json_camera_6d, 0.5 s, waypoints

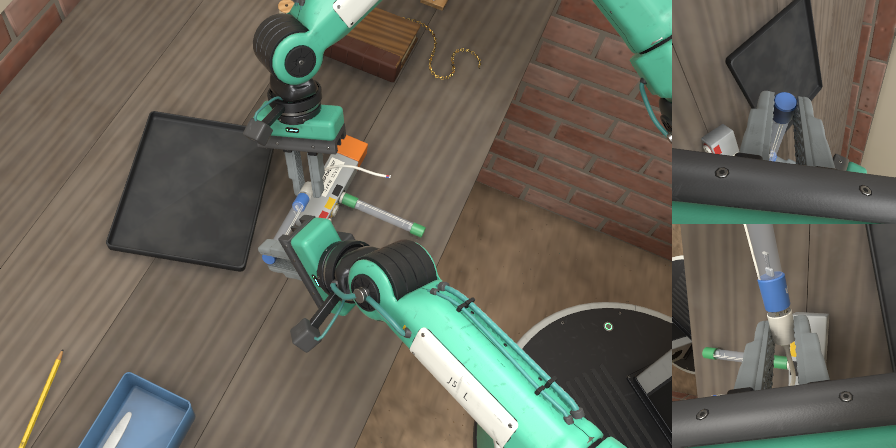R -38 -53 1095, 10 78 62, -95 -12 30, 17. L -76 40 979, -65 -9 75, -42 -78 -46, 17. Camera 1072, 5 -47 -88
{"right": {"position": [-0.038, -0.053, 1.095], "rotation": [-0.303, 0.618, -0.726, -0.948, -0.115, 0.297], "gripper": 0.017}, "left": {"position": [-0.076, 0.040, 0.979], "rotation": [-0.632, 0.613, -0.474, -0.419, -0.785, -0.456], "gripper": 0.017}}

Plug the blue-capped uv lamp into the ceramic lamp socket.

{"right": {"position": [-0.039, -0.051, 1.091], "rotation": [-0.319, 0.577, -0.752, -0.944, -0.123, 0.307], "gripper": 0.000}, "left": {"position": [-0.074, 0.035, 0.984], "rotation": [-0.637, 0.614, -0.466, -0.420, -0.783, -0.458], "gripper": 0.000}}
